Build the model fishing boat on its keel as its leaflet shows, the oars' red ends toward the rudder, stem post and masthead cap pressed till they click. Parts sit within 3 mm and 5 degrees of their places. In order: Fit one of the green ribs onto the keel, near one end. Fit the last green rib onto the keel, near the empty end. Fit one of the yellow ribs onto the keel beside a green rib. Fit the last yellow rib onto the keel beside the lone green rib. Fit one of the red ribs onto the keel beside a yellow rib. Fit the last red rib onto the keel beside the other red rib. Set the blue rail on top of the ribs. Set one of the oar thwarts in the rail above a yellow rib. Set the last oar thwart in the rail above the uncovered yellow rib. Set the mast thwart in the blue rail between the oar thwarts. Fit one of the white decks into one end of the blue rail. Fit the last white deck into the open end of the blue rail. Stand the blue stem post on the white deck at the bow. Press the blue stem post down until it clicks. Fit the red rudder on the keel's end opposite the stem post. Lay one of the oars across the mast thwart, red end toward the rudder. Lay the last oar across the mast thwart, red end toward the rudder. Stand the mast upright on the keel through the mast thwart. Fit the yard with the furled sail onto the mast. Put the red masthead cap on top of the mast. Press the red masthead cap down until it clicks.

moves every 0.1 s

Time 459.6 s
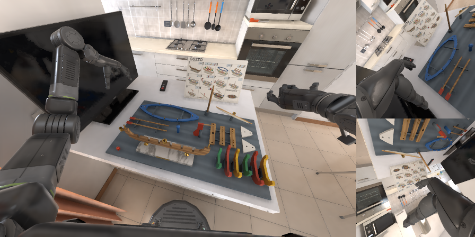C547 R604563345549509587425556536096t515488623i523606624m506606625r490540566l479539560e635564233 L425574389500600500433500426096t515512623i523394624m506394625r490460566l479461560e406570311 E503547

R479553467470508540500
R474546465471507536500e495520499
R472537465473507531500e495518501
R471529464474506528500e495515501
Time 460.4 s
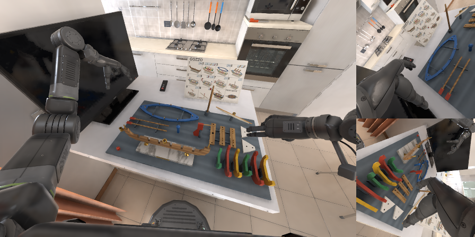C547 R582591317519588543404507527096t515488623i523606624m506606625r490540566l479539560e631577232 L425574389500600500433500426096t515512623i523394624m506394625r490460566l479461560e406570311 E503547

R484504478486500511500e498507500
R488502483489500508500e499505500
R492501488493500506500
R495500492496500504500
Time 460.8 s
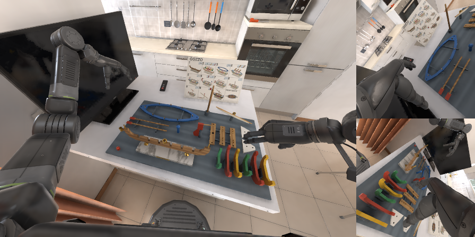C547 R578592310509595531404500527096t515488623i523606624m506606625r490540566l479539560e630580232 L425574389500600500433500426096t515512623i523394624m506394625r490460566l479461560e406570311 E503547

hold
R499499499499500500500
hold
hold
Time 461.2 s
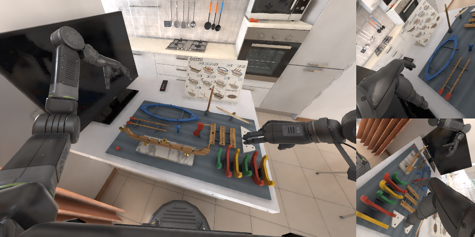C547 R577592310508595530404500527096t515488623i523606624m506606625r490540566l479539560e630580232 L425574389500600500433500426096t515512623i523394624m506394625r490460566l479461560e406570311 E503547

hold
hold
hold
R499498498
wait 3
R500506499t500505501i500491501m500494500 Lt500495501i500509501m500506500
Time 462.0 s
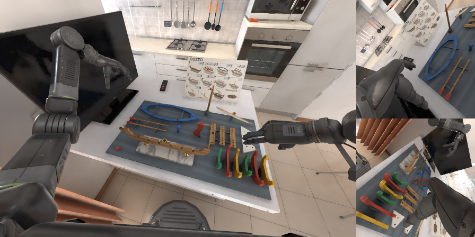C547 R577592310508595530404500527096t515488623i523606624m506606625r490540566l479539560e630580232 L425574389500600500433500426096t515512623i523394624m506394625r490460566l479461560e406570311 E503547

R500514499t500511501i500486501m500489500 Lt500489501i500514501m500511500
R500528499t500511501i500487500m500488500 Lt500489501i501513500m500512500
R500539499t500513500i501489500m500488500 Lt500487500i501511500m500512500
R500546499t500512500i501488500m500488500 Lt500488500i500512500m500512500
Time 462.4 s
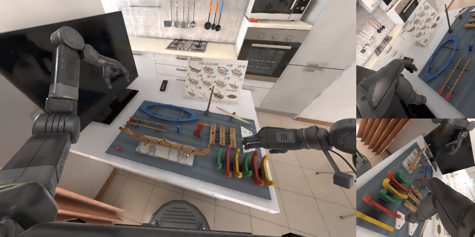C547 R577603310508595529404500527075t515501624i523589625m506593625r490540566l479539560e627586228 L425574389500600500433500426075t515499624i524411625m506408625r490460566l479461560e406570311 E503547

R500545499501500499500t500512500i500487500m500488500 Lt500488500i500513500m500512500
R499534499t500512500i500488500m500488500 Lt500488500i500512500m500512500
R499522499t500511500i500488500m500488500 Lt500489500i500512500m500512500
R500509499t500510500i500488500m500488500 Lt500490500i500507500m500512500
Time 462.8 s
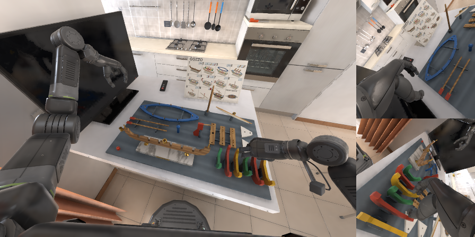C547 R577617310509595530404500527044t515516624i524573625m506577625r490540566l479539560e622593223 L425574389500600500433500426044t515484624i524427625m506423625r490460566l479461560e406570311 E503547

Rt500509500i500489500m500488500 Lt500491500i500505500m500507500
Rt500510500i500495500m500489500 Lt500492500i500503500m500505500
Rt500510500i500497500m500495500 Lt500497500m501503500
Rt500503499i499497499m500498499 Lm500501500
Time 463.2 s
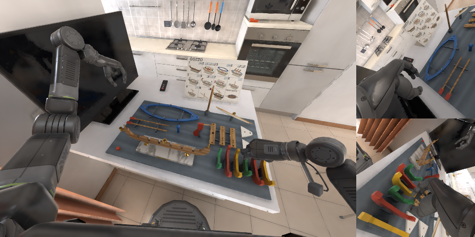C547 R577618310509595530404500527021t515528625i524563626m506564626r490540566l479539560e622593222 L425574389500600500433500426027t515475624i524433625m506432625r490460566l479461560e406570311 E503547

Rt501513496i499492498m500492497r500501498l500500498 Lt500494498i499504499m500504498r500500499l500500499
Rt500501500i500499500m500499500r500501500l501500500 Lt500498500i500501500m500501500r500499500l501500500
Rt501509498i500497499m500496499r500500499l500500499 Lt500496499i500502499m500502499l500500499
Rt499495502i500504501m500503501r500500501l500500501 Lt501491498i500504499m500504499r500500497l500500498
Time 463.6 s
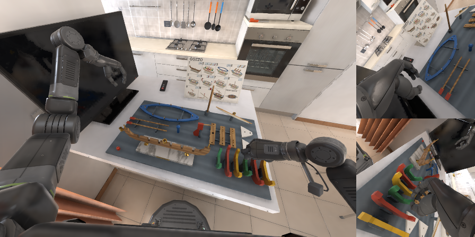C547 R577618310509595530404500527010t516535623i523559625m506560624r490541566l479539559e622593222 L425574389500600500433500426022t515472624i524435625m506434625r490460566l479461559e406570311 E503547

R499497497t499497501i500503501m500502501 Lt500502501i500499501m500499501r499500500l500500501
R497491492 Li500497501m500498501r500500501l500500501
R496491489
R497496489 Lt500502500
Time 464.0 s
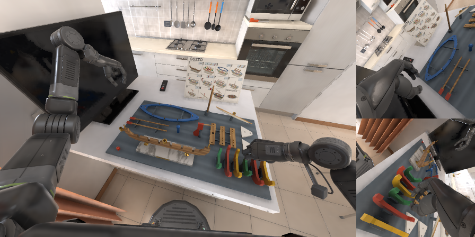C547 R577616307509595530404500527015t515532624i523562625m506562625r490540566l478539560e622592221 L425574389500600500433500426024t515473625i524434625m506434625r490460566l478461560e406570311 E503547

R498503493
R499508498
R500508501
R500504501
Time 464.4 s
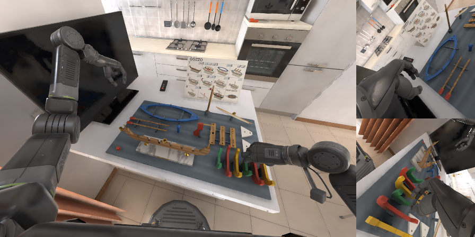C547 R576619306509595530404500527015t515532624i523562625m506562625r490540566l478539560e621594219 L425574389500600500433500426025t515473624i524433625m506433625r490460566l478461560e406570311 E503547

hold
hold
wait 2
R500505501500501501500
R500511503
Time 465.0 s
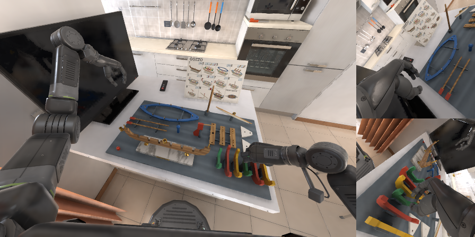C547 R576620307508595530404500527015t515532624i523562625m506562625r490540566l478539560e621594219 L425574389500600500433500426025t515473624i524433625m506433625r490460566l478461560e406570311 E503547

R500517505
R500519506
R501518506
R501515504
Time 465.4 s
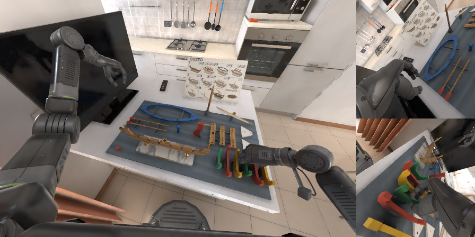C547 R577628309508595530404500527015t515532624i523562625m506562625r490540566l478539560e619596219 L425574389500600500433500426025t515473624i524433625m506433625r490460566l478461560e406570311 E503547

R501508502500500500500
R500503500
hold
Rt500502500i500497500m500497500
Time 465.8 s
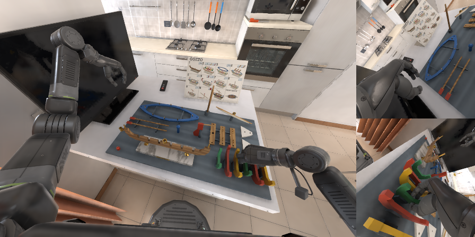C547 R577630309508595530404500527015t515532624i523562626m506562625r490540566l478539560e619597219 L425574389500600500433500426025t515473624i524433625m506433625r490460566l478461560e406570311 E503547

Rt500504500i500495500m500495500
Rt500504500i500494500m500495500
Rt500504500i500494500m500495500
Rt500499500i500494500m500495500
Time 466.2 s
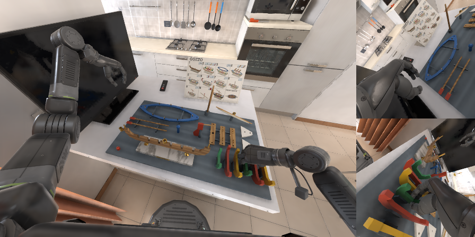C547 R577630309508595530404500527008t515534625i524556626m506557626r490540566l478539560e619597219 L425574389500600500433500426025t515473624i524433625m506433625r490460566l478461560e406570311 E503547

Rt501504499i500498499m500499499l500500499
Rt501509497i499497498m500498498r500500497l501500497
Rt501511497
Rt501510497i499496498m500496498r500500497l501501497
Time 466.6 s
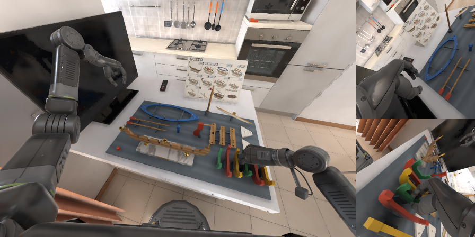C547 R577630309508595530404500527006t515535624i524556626m506557625r490540563l479539557e619597219 L425574389500600500433500426025t515473624i524433625m506433625r490460566l478461560e406570311 E503547

Ri499495498r500500497l501500497
Rl500500498
Rr500500497l500500498
hold
Rr500500497l500501498
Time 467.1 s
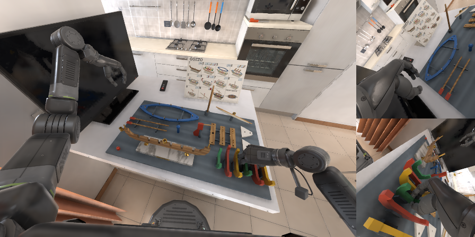C547 R577630309508595530404500527006t515535624i524556625m507557625r491540560l479540554e619597219 L425574389500600500433500426025t515473624i524433625m506433625r490460566l478461560e406570311 E503547

R500495498
R499489496
R496477493r499501498l500501498
R491463490
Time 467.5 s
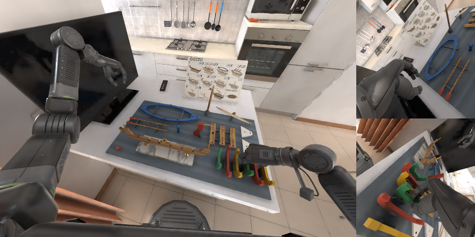C547 R576623308508595530404499527006t515535624i524556625m507557625r490541557l478541551e620596219 L425574389500600500433500426025t515473624i524433625m506433625r490460566l478461560e406570311 E503547

R483450492
R474442497r500502499l500501500e517479533
R470446503e521469543
R471460508e520465542
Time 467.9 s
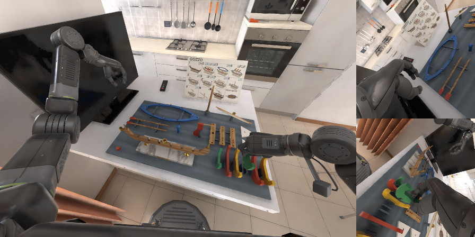C547 R566602307509595530404500527006t515535624i524556625m507557625r490543556l478542551e627587230 L425574389500600500433500426025t515473624i524433625m506433625r490460566l478461560e406570311 E503547

R473472510499499500500
R474475511
R468476512
R459479512501500501500
